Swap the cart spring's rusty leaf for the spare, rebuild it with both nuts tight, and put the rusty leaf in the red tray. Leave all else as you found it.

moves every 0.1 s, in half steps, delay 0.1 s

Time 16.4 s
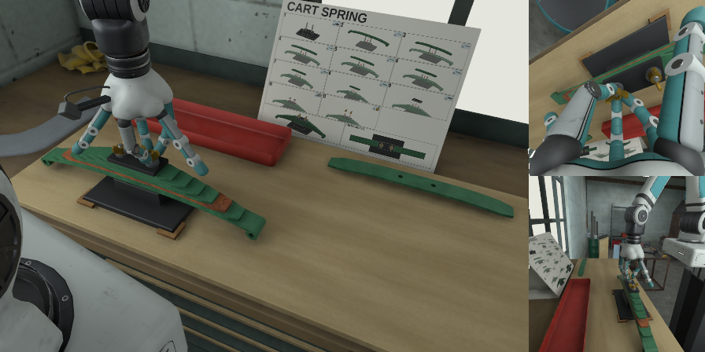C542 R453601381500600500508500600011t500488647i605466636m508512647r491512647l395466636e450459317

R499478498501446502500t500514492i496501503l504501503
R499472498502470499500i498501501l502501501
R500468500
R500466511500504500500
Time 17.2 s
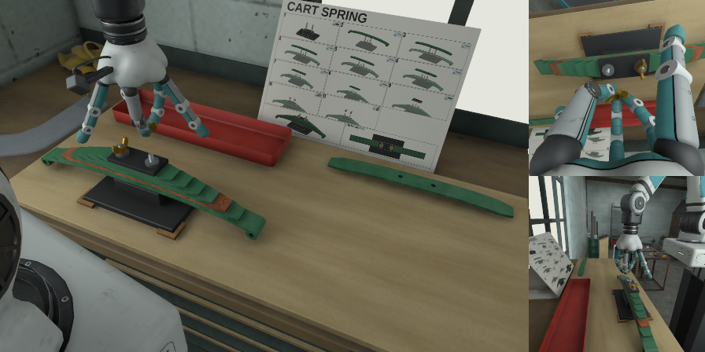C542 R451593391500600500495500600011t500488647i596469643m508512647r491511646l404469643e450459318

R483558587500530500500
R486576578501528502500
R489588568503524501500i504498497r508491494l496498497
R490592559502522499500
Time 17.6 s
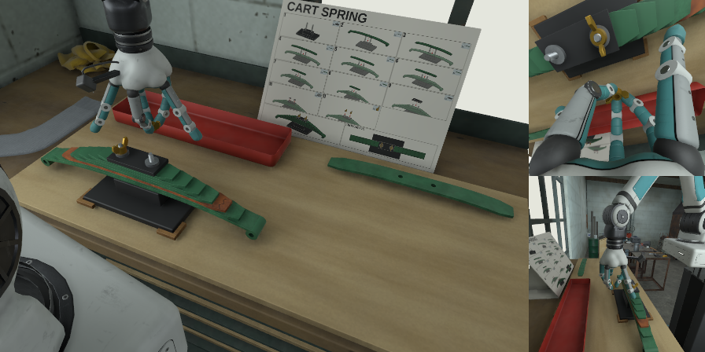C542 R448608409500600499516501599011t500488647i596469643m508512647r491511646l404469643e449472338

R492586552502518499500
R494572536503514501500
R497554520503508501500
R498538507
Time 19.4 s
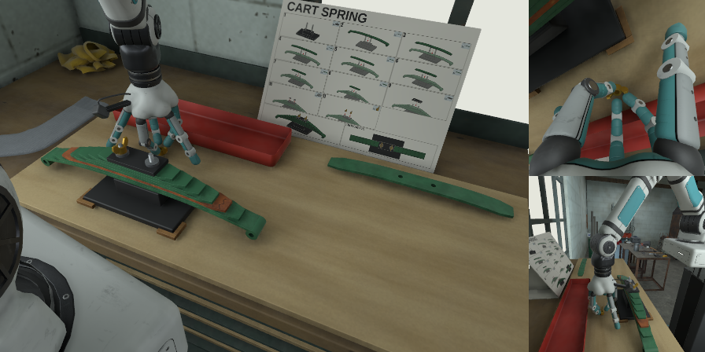C542 R446622418500600500526500596023t500481647i599467640m512516646r488516646l401467640e448481348

R480406452500508500500t500491500i506498495m506508500r494508500l494498495
R475400439500510500500i506498495m504505500r497505500l494498495
R475404437500512500500i508498493m501502500l492498493
R478418440498512501500
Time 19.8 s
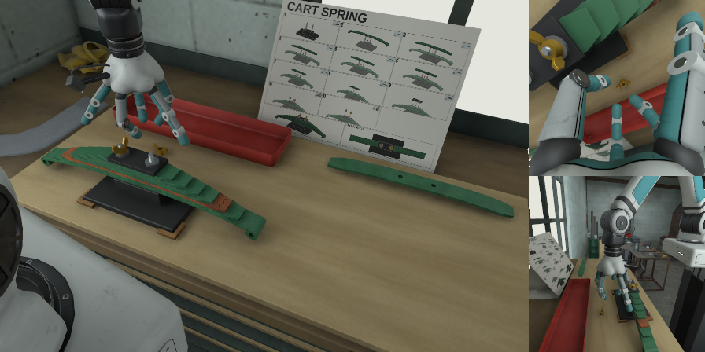C542 R442602407500600501533499594043t500471646i607465634m518524646r483524646l393465634e446467331

R477446443498510501500
R477476444498510501500
R484508457498508501500
R491530476
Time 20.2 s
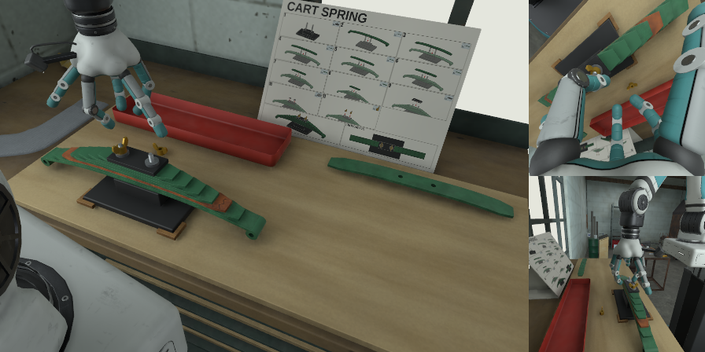C542 R437593396500600500540499592044t500470646i613464629m517525646r483524646l387464629e445461321

R496540489500502500500
R500536496
R501522497
hold
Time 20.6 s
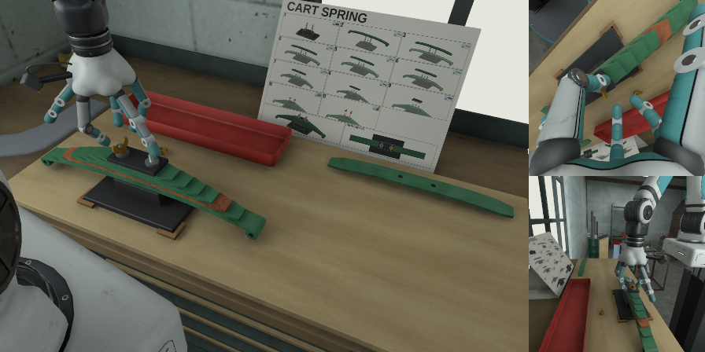C542 R436601394500600500541500591044t500470646i613464629m517525646r483525646l387464629e444463325

R501498497
hold
R502498495
R509500484
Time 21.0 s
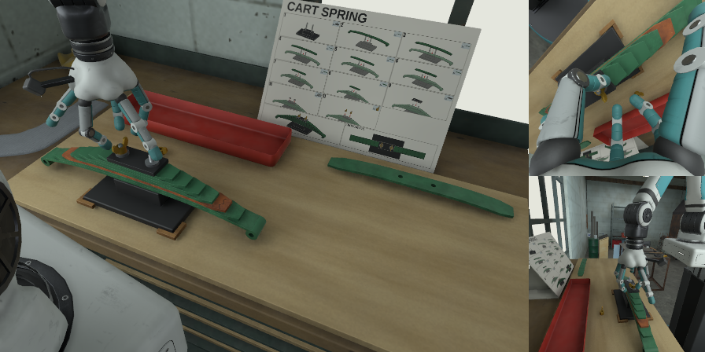C542 R436601394500600500541500591044t500470646i613464629m517525646r483525646l387464629e444463325

R516500473
R520500473
R523498481
R527496488
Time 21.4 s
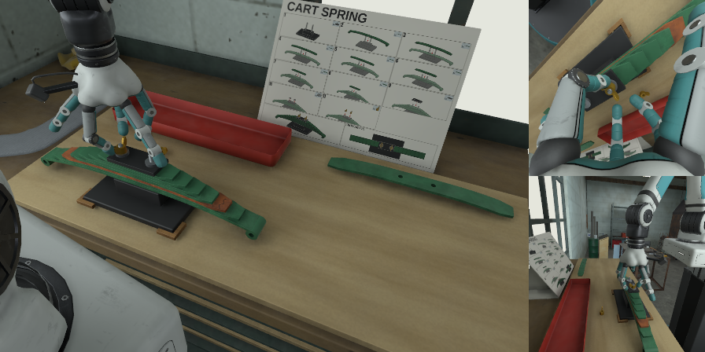C542 R440602390500600500541500591044t500471646i613464629m517525646r483525646l387464629e446462323

R531496497
R531494514
R526494531
R506496540
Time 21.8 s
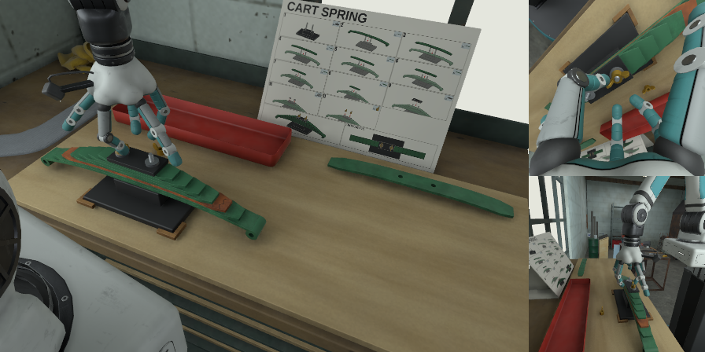C542 R446601392500600500541500591045t500469647i613464629m517525646r483525646l387464629e448462324

R486498542
R467496525
R454498502
R459498477
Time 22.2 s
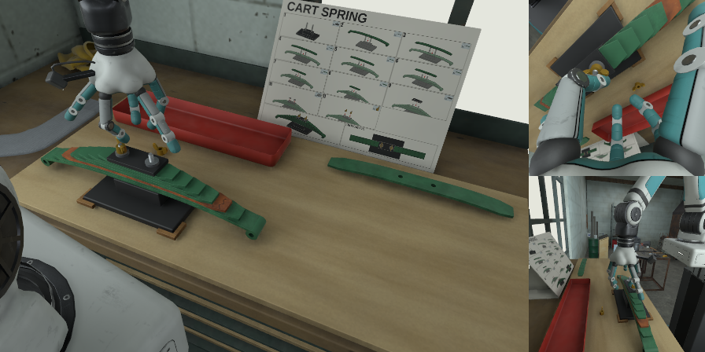C542 R440601398500600500541500591043t500471646i613464629m517525646r483525646l387464629e445464327

R476498458
R502496452
R523498458t500498501
R541498478
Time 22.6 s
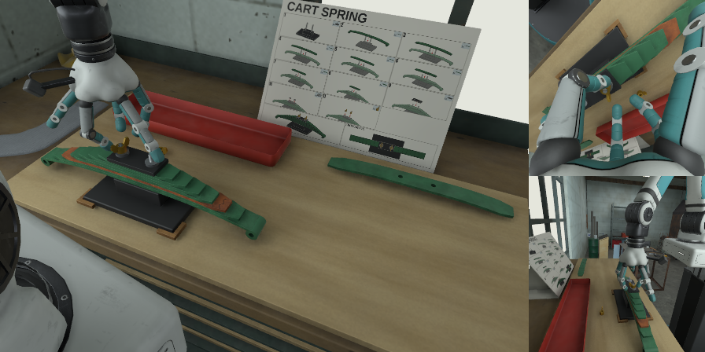C542 R439600390500600501541499591044t500471646i613464629m517525646r483525646l387464629e445461322

R547498500
R536498523
R519498540
R494498543
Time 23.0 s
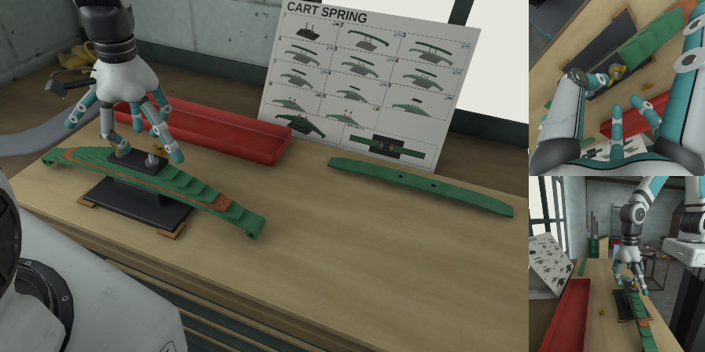C542 R446600394500600500541500591045t500468647i613464629m517525646r483525646l387464629e448463325

R472498534
R457498511t500502499
R455496489
R470498464
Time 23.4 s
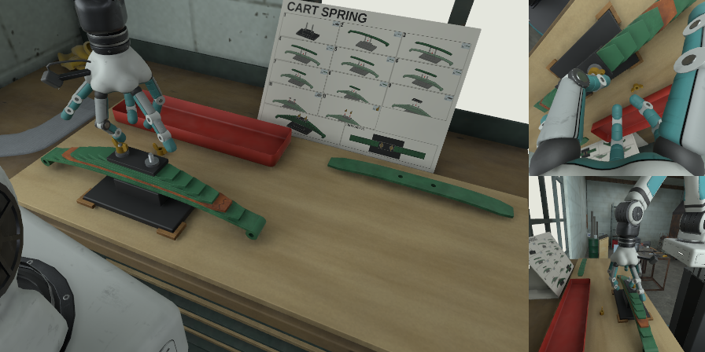C542 R439600398500600500541500591043t500472646i613464629m517525646r483525646l387464629e445464327

R489498453
R515498454t500498501
R535498468
R545498490t500498501
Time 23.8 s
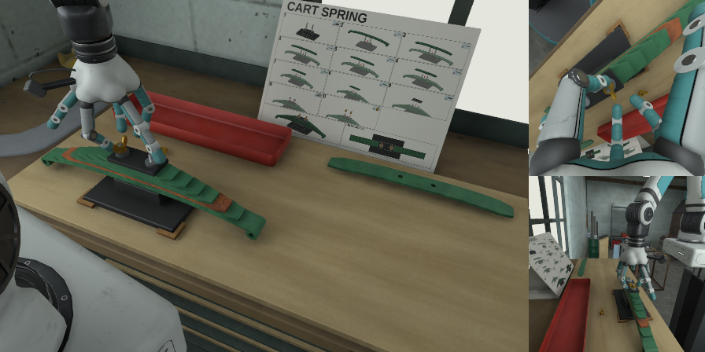C542 R441600389500600501541499591044t500470646i613464629m517525646r483525646l387464629e446461322

R543498514
R525498533
R505498543
R480498537
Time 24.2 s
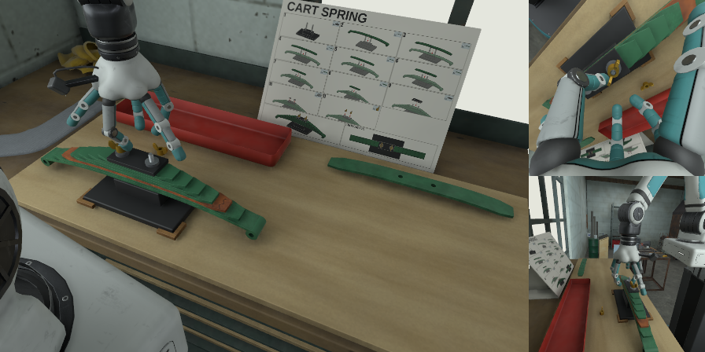C542 R446600395500600500541500591046t500468647i613464629m517525646r483525646l387464629e448463326

R461496523t500502499
R454498498
R461498476
R481498456
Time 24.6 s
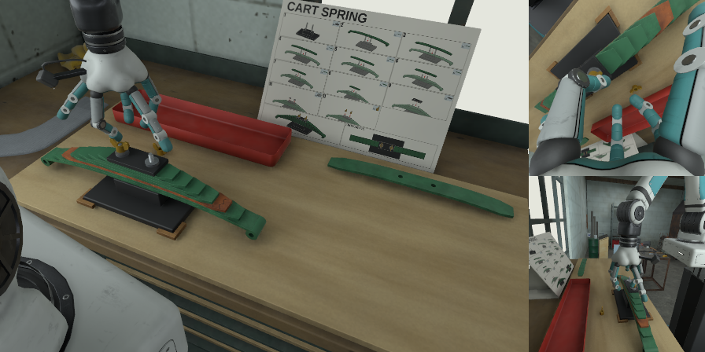C542 R438600397500600500541500591043t500471646i613464629m517525646r483525646l387464629e445463326

R505496451
R528498460
R542498480
R544498505t500499501
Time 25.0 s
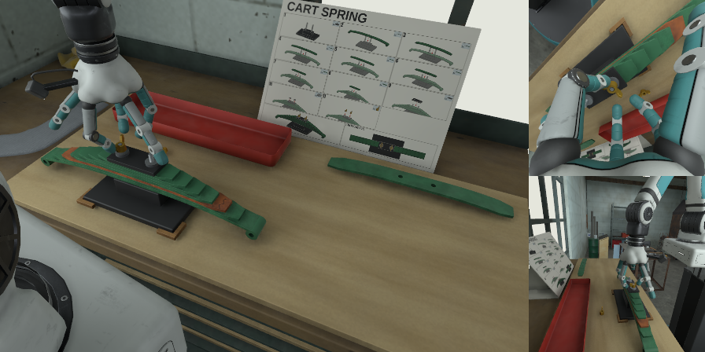C542 R442600389500600501541499591044t500470646i613464629m517525646r483525646l387464629e446461321

R536498527
R513498540
R490498542
R470498528t500502499
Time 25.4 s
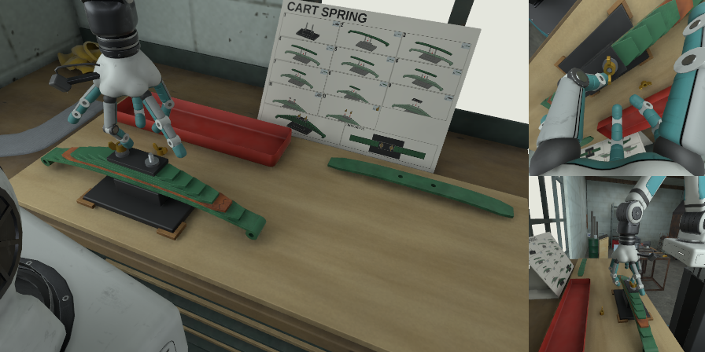C542 R446600397500600500541500591045t500469647i613464629m517525646r483525646l387464629e448463326

R455498510t500501499
R456496484
R469498462
R495498453
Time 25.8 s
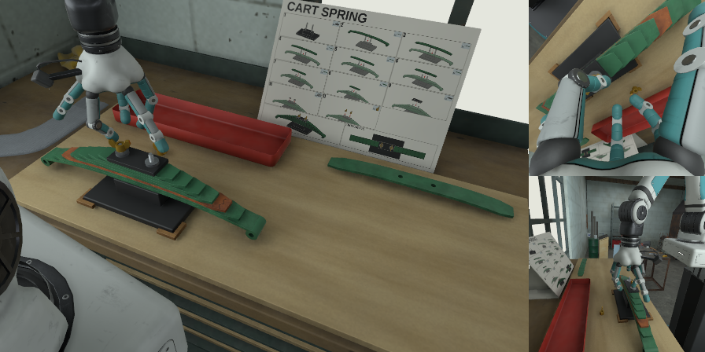C542 R437600395500600500541500591043t500471646i613464629m517525646r483525646l387464629e444463325

R519498454
R539498473t500498501
R543498489
R522498485
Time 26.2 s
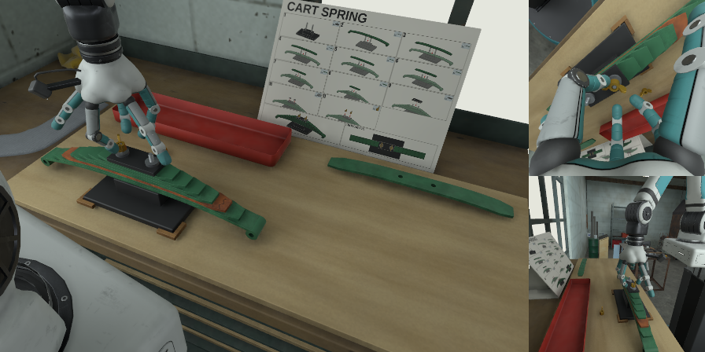C542 R443600389500600501541500591044t500470647i613464629m517525646r483525646l387464629e447461321

R495498476
R489498481
hold
hold
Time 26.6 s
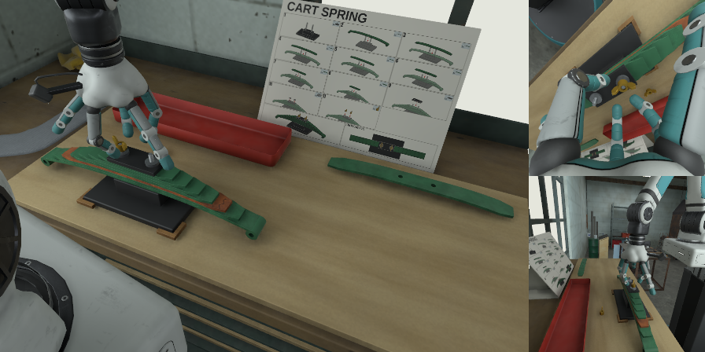C542 R443600386500600500541500591044t500469647i613464629m517525646r483525646l387464629e447460319

hold
R485504501500508500500t500504500m499498501r501498501
R474510503500514500500t500506500m498496501r502497501
R480508503500518500500m497496500r502496500
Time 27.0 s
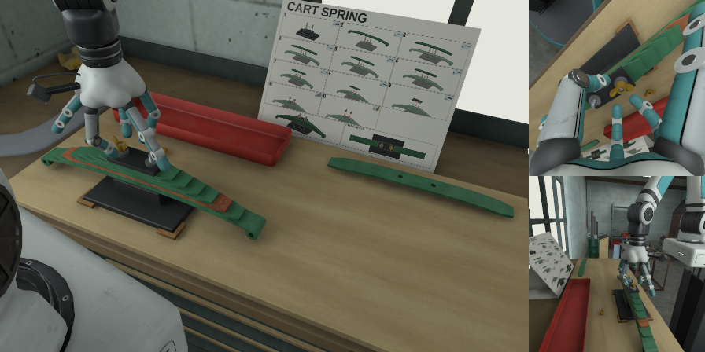C542 R440601387500600500546500589041t500473647i613464629m517523647r483523647l387464629e445461321

R494502500500518500500t500506500m496495500r503495500
Rt500505500m496495500r503495500
Rt500505500m497495500r503496500
Rt500506500m496495500r504495500
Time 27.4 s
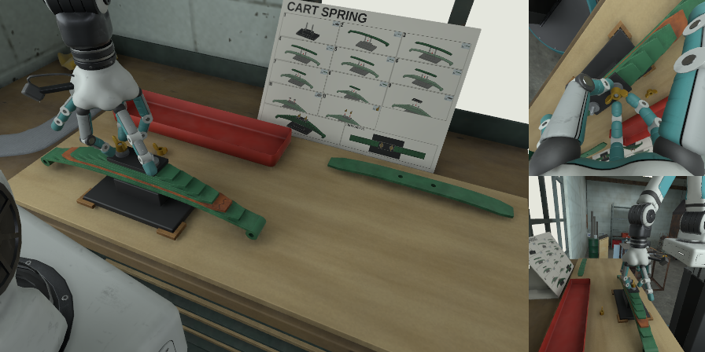C542 R439601387500600500553500585028t500479647i613464629m513518647r487518647l387464629e445461322

Rt500506500m496495500r504495500
Rt500506500m496495500r504495500
Rt500506499m496494499r504495499
Rt500501499m496494499r504495499
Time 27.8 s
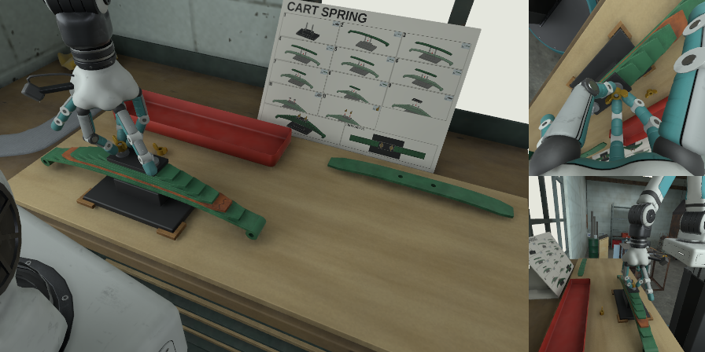C542 R439601387500600500553500585015t500485647i613464629m509513648r491513647l387464629e445461322

R501498497500496500500t500500499m499498499r504495499
R501498497500472500500t500506497i499500501m497495497r503496498l501500501
R501496497500444500500t500513494i495502505m495493494r504494495l505502505
R499494498500422500500t500516492i494502505m492490493r506491493l506502505
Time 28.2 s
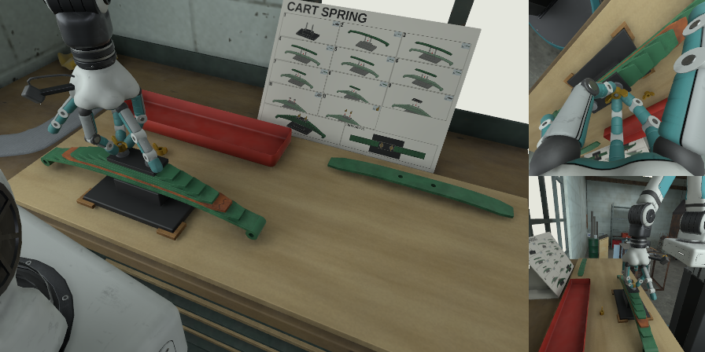C542 R439601387500600500534500594012t500486647i612464630m508511647r492511647l388464630e445461321

R499492498500414500500i494502505l506502505
R499486498500426500500i494502505l506502505
R499480498500446500500i494502505m494489493r508491493l506502505
R501474497500470500500i494502505l506502505
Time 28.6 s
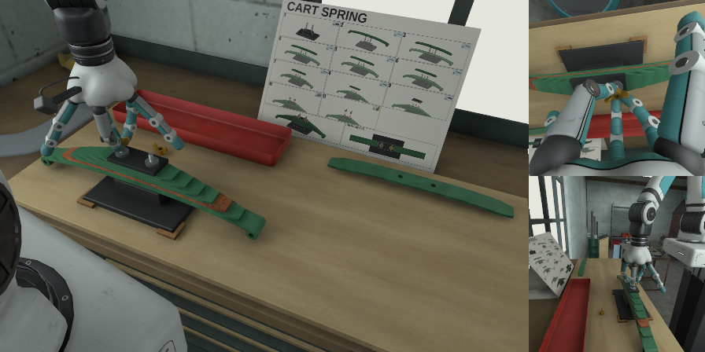C542 R439599387500600500482500598011t500487647i604466637m507511647r491511647l396466637e445460320

R502470499i494502504l506502504
R512466508500506500500
R525468523500518500500
R547488547501530502500i497501502r507492494l503501502
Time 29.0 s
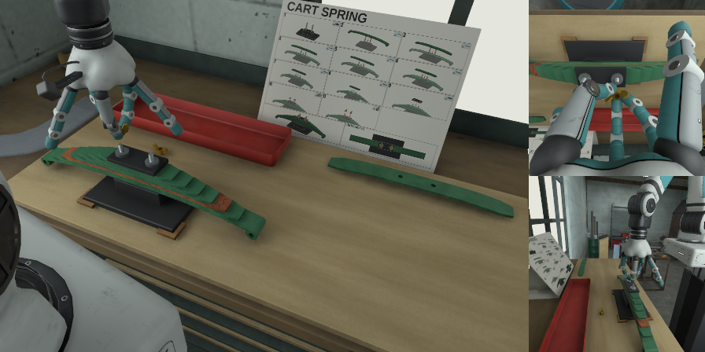C542 R441592390500600500483500599011t500487647i598468641m508511647r492511646l402468641e446459317

R564520564500540500500i496501502l504501502
R567558567500540500500
R561586561500536500500
R551606552502532499500i497501502l503501502
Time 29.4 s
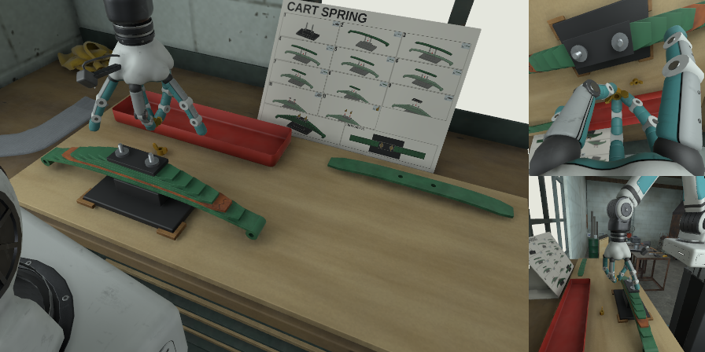C542 R454603404500600499510501599011t500487647i594470643m508511647r492511646l406470643e451468333

R542612540502528499500
R529596528502520499500
R519574516502512499500
R508550505i500500499l500500499
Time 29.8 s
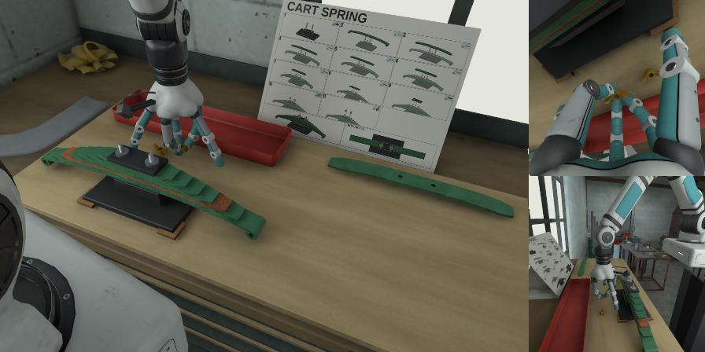C542 R461623411500600499526501597011t500487647i592470645m508511647r492511646l408470645e455481347

R504532499
R501514497
Ri498501501l502501501
hold
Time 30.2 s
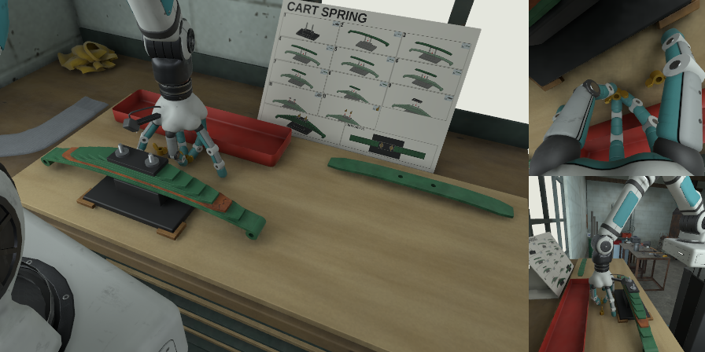C542 R461628411500600500526500597011t500487647i592470644m508511647r492511646l408470644e456484350

R499500498
Rt500510494m495492495r506494495
Rt500503498i501500500m498497498r502498498l499500500
Rt500499500i501499499m500501500r500501500l499499499
Rm501501500
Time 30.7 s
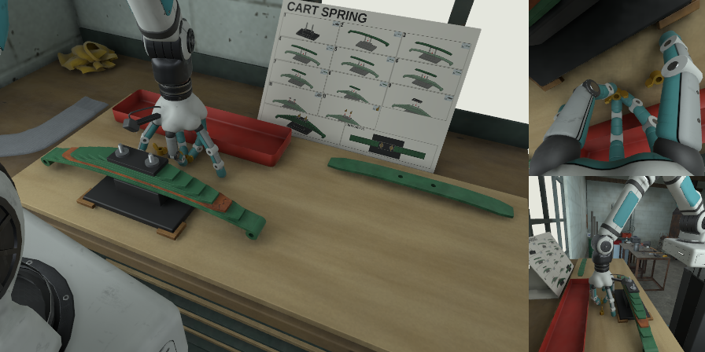C542 R461628412500600500526500597012t500486647i590471645m508511647r491511646l410471645e456484350

R500498496t500499500r500501500
Rt500499500i501500500m501501500r500501500l499500500
R499496498t500497500m502502500r498502500
R499480498t500493500i507498496m505506500r496505500l493498496
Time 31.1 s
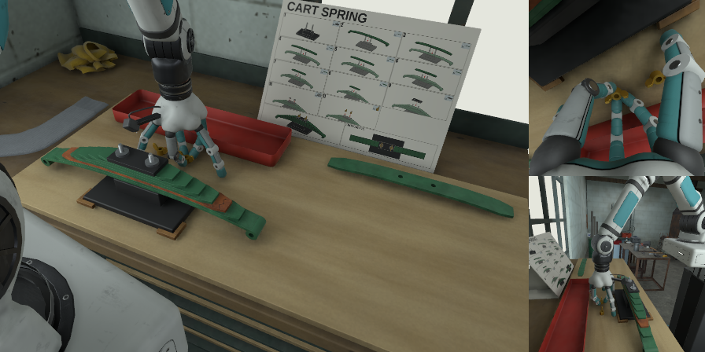C542 R461628411500600500526500597015t500485647i591470644m509513647r491513647l409470644e456484350

R501462497t500490500i513496492m507508500r495507500l487496492
R500442496t500489500i515495490m507509500r494509500l485495490
R500430496t500489500i512496491m507509500r493510500l488496491
R495424487500502500500t500490500i510497492m506509500r493510500l490497492
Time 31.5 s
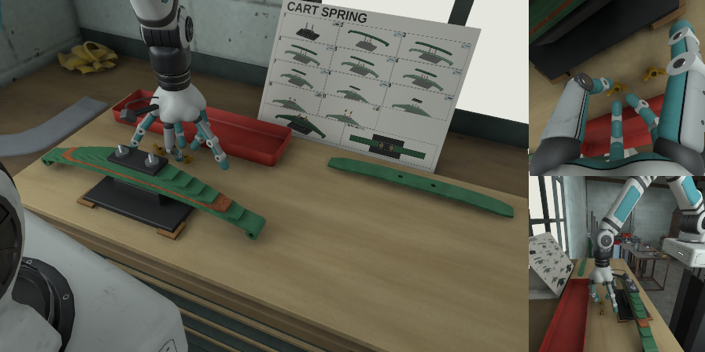C542 R461619411500600500526500597036t500473647i604466636m515521647r485520646l396466636e455477344

R488426474500504500500t500490500m506509500r493510500
R476424458500508500500r496506500
R466426438500510500500i502499498l498499498
R458444422500512500500r499501500
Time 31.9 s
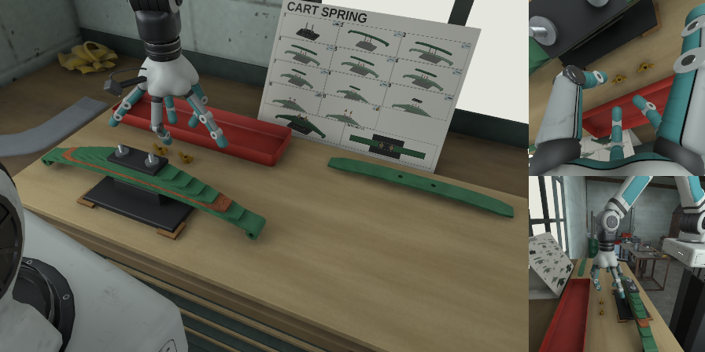C542 R457603405500600501530499595059t500462647i611464630m522530647r478530646l389464630e452466330

R455468412498514501500
R458486422498514501500
R466500438498510501500
R478518459498506501500
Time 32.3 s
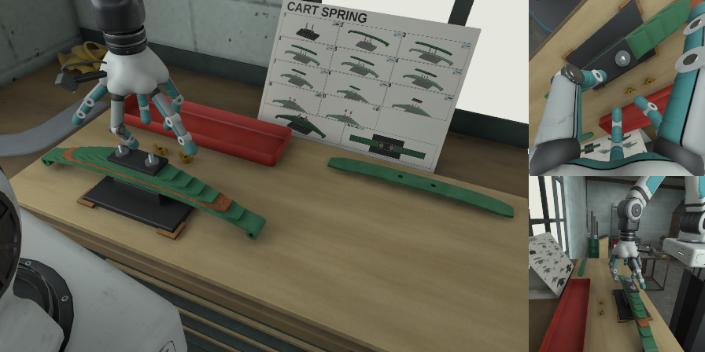C542 R448597388500600501539499592060t500462647i612463629m522531647r478531646l388464629e448459318

R490536478
R498546490500502500500
R500548496
R501544497
